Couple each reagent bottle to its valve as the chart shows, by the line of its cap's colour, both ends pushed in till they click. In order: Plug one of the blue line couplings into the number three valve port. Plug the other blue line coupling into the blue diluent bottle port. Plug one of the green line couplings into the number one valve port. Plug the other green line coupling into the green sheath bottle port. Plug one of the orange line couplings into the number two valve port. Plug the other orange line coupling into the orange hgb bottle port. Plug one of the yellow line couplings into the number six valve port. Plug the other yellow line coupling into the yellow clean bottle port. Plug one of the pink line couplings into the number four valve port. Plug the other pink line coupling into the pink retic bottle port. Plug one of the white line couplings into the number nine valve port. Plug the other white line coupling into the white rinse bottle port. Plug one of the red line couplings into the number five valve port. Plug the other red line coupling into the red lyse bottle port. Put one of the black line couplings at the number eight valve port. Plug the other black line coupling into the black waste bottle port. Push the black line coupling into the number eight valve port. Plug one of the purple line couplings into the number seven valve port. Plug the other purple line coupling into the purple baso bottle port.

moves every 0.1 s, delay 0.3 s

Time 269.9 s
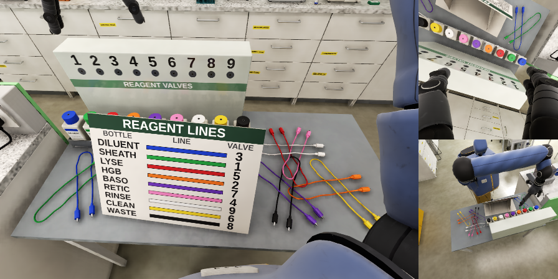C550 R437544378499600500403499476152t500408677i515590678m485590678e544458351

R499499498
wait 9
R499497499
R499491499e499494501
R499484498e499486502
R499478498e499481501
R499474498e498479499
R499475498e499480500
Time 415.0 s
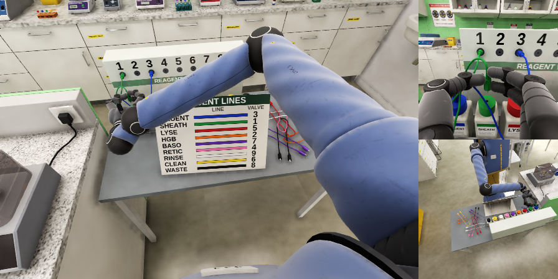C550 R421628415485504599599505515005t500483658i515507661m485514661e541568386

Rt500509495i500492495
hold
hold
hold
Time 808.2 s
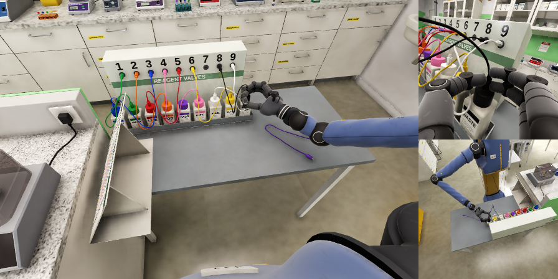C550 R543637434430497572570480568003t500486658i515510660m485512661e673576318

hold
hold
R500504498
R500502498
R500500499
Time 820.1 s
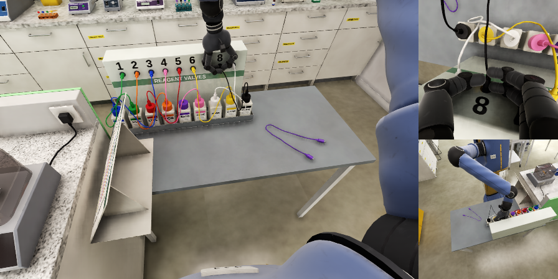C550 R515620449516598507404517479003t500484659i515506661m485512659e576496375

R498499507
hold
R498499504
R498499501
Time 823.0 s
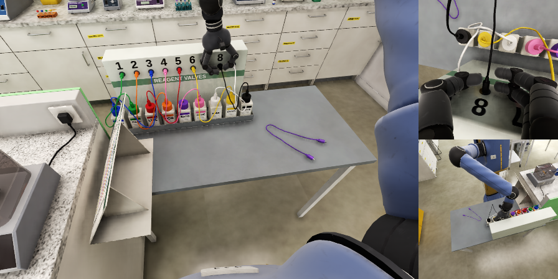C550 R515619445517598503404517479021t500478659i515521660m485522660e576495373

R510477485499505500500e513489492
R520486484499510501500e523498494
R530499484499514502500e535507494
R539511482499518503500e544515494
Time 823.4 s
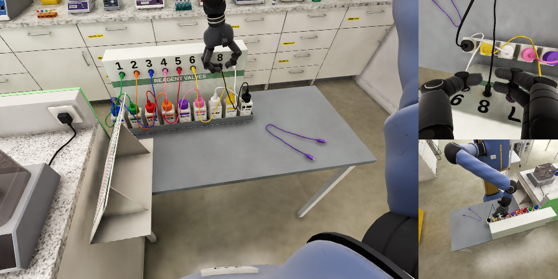C550 R517611439517599503403517481020t500478659i515521660m485521660e582489370

R543516481499522504500e550519492
R544518481500523503500e551521490
R544518481500522503500e550522488
R544519480500523503500e550523485
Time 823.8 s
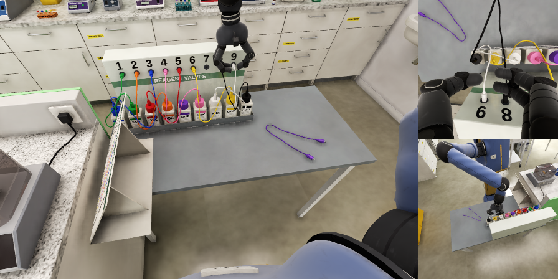C550 R529611432514599499401514501020t500478659i515521660m485521660e598491366

R545519480500523502500e548524483
R545519480500523502500e548525480
R544518480500523502500e546524478
R544518480500523501500e544524476
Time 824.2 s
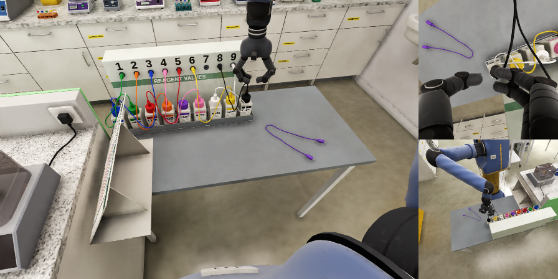C550 R549620423508600496407509536020t500478659i515521660m485521660e620499359

R544518480501523501500e542524474
R544518480501523501500
R544518480501523500500
R544519480501523500500
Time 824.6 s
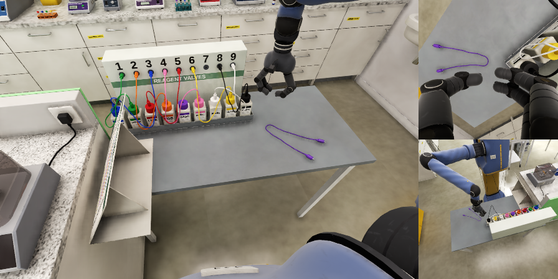C550 R569629414503600494426506566020t500478659i515521660m485521660e641509348

R544519481501523500500
R545518481501524500500e533525465
R544518480501524499500
R543518480502524498500
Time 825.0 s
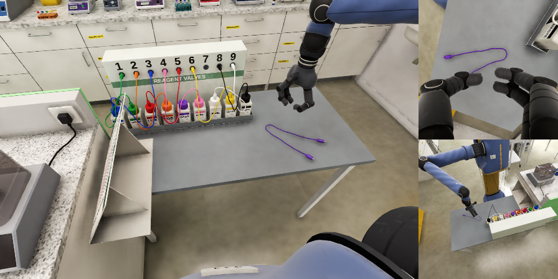C550 R591639405499600496458504591020t500478659i515521660m485521660e663524330

R542519481502523498500
R538521482501520499500e521532469
R531523486501516499500e515528476
R521527490501512498500e509523486
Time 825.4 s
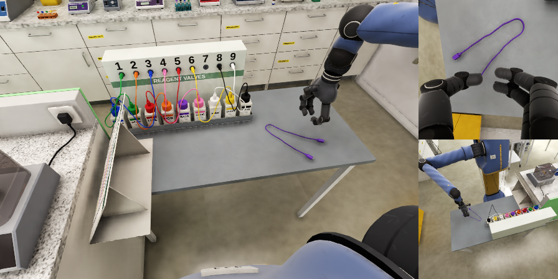C550 R609647398499600498490502599020t500478659i515521660m485520660e673533317

R511527494501507498500e504515494
R505527496
R501522498
R499513498
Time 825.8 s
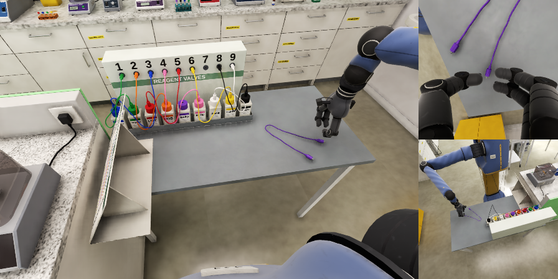C550 R622658392500600499515501599020t500478659i515521660m485520660e680545307

R499506499
hold
hold
hold
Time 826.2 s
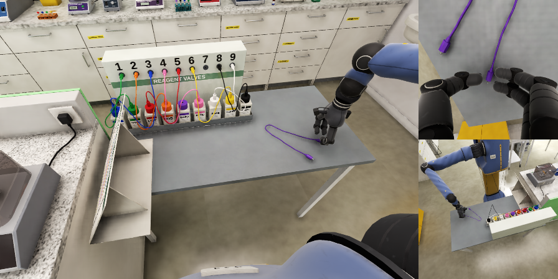C550 R624669391501600499518501598020t500478659i515521660m485520660e680548307

hold
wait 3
R500500500500502500500t500495500i500505500m500505500
R500503502500503501500
R500507503500504501500
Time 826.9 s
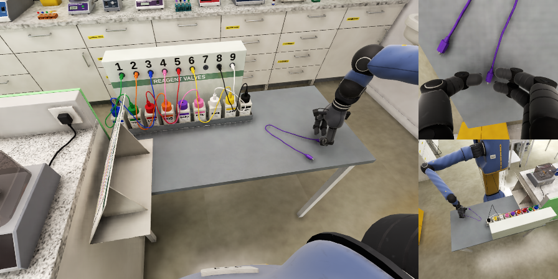C550 R624669391501600500518500598020t500478659i515521660m485520660e680548307

R501510502501504500500
R501511501e500507502
R500510500500501500500e500507502
R499508499e499504503
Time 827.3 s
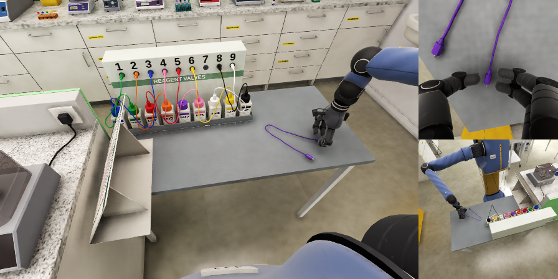C550 R624672392500600499523501597029t500473659i515525660m485525660e680548308

R498505499e500505502
R499502499e500504501
R500501498
hold
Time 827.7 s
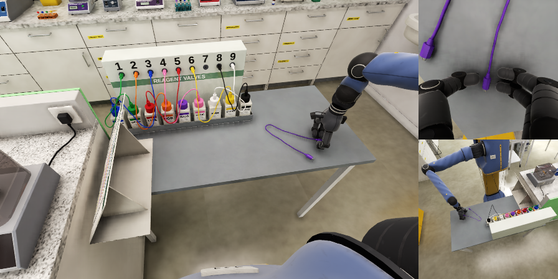C550 R624677393500600499524501597030t500473659i515526660m485525660e679549309

hold
R500500500500498500500t500506500i500496500m500496500
R501499502500496500500t500507500i500495500m500495500
hold
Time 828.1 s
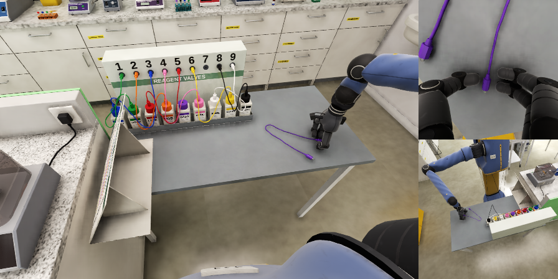C550 R625677393500600500524500597030t500473659i515526660m485525660e679551310

R500498500500499500500i500496500m500495500
Rt500502500i500496500m500496500
Rt500502500i500496500m500495500
Rt500503500i500496500m500495500
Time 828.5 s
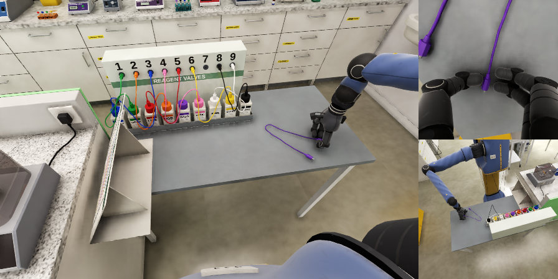C550 R625677394500600500520500598018t500480658i515521660m485520660e679550310

Rt500503500i500496500m500496500
Rt500504500i500496500m500495500
Rt500499500i500496500m500501500
Ri500495500m500501500
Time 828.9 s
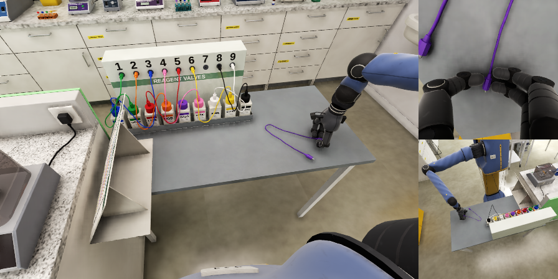C550 R625677394500600500520500598012t500482659i515517660m485515660e679550310

Ri500495500
Ri500495500
Ri500495500
Rt500505498i500497499m500496499
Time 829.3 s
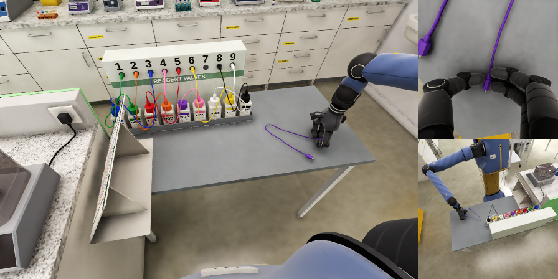C550 R625677394500600500520500598010t500481659i515512660m485515660e679550310

Rt500510495i500495496m500493496
Rt500514493i500492494m500489495
hold
R499497499
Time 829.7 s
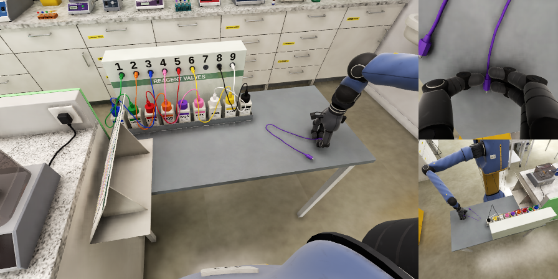C550 R625677394500600500520500598008t500482659i515509660m485515660e679550310

R499495499i500491495
R499492499
R499489499t500512494
R499487499
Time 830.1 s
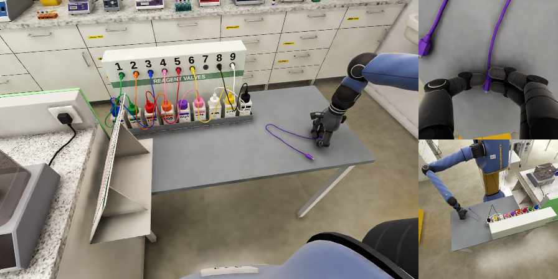C550 R625677394500600500520500598005t500484658i515510660m485514660e679550310

R499488499
R500491499
R500494499
hold
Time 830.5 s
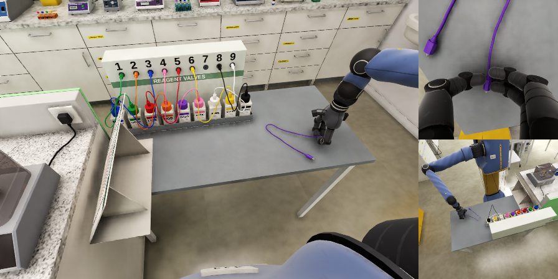C550 R625673394500600500520500598005t500485658i515510660m485514660e680550309

R499498498
hold
hold
hold
hold
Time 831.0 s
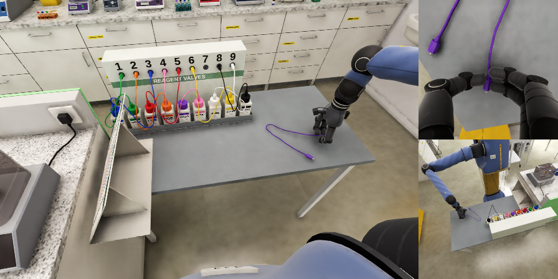C550 R625671394500600500520500598005t500485658i515510660m485514660e680550308

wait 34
R500498498
R500497496
R500495495
R501489493
R502483492501499500500
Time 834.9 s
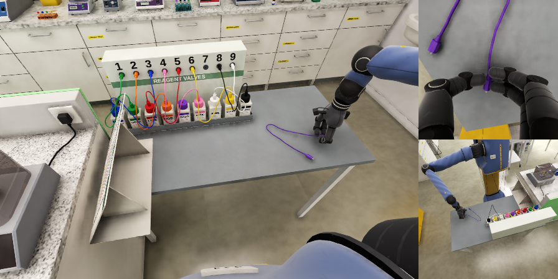C550 R625671393500600500520500598005t500485658i515510660m485514660e680550307

R503474490503498499500
R503465488504496499500
R503458486506494498500
R504458485507493498500
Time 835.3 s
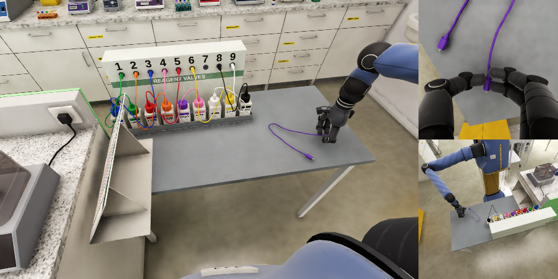C550 R626666391500600501519499598005t500485658i515510660m485514660e682550304

R502471489505495499500
R500486495502498499500
R499493498501499499500
R500494498
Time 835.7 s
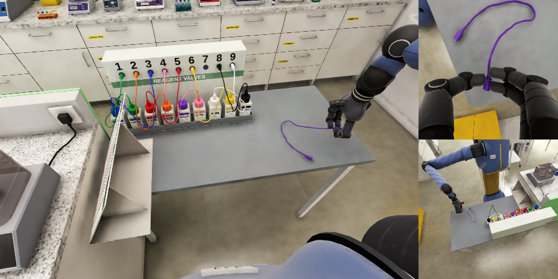C550 R628649385501599511511489599005t500485658i515510660m485514660e687553290

R500493496501499500500
R500493495
R500492496501499500500
R499492497501499500500
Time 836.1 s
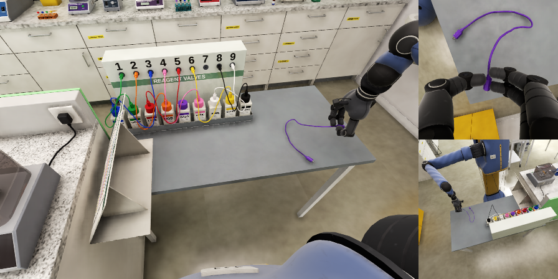C550 R628646384502599513509487599005t500485658i515510660m485514660e688554287

R499492497501499499500
R500493497501499499500
R501493496501499500500
R501492496502499500500
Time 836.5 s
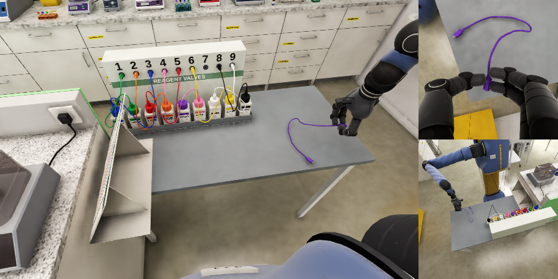C550 R628643384502599515507485599005t500485658i515510660m485514660e688555285

R500492497
R499492497501499500500
R499493496501498500500
R500493497
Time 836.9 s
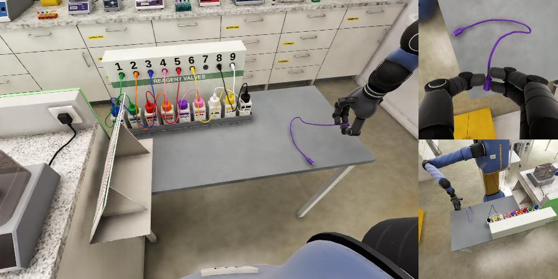C550 R629640383502598517506483598005t500485658i515510660m485514660e689554282

R501483493503497499500
R503466486507494499500
R505453480510492499500
R506450480511492500500
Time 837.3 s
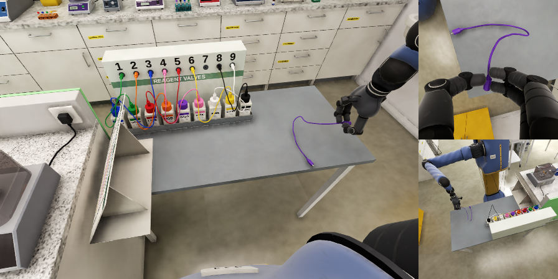C550 R629638382502598519503481598005t500485658i515510660m485514660e690554280

R505451483511491501500
R504451486512491501500e502456437
R503451488513492501500e500449431
R503438487518490501500e496454417
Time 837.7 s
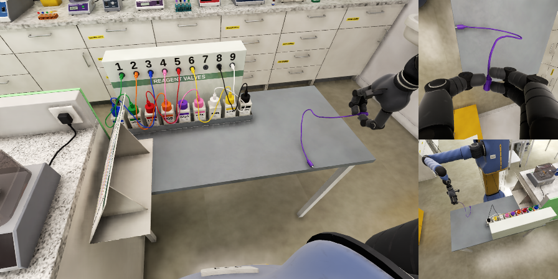C550 R632615374499593536490464593005t500485658i515510660m485514660e693552258

R503423484523488502500e493470403
R502426484523489504500e490494412
R502443490518491505500e491513437
R502456498514490504500
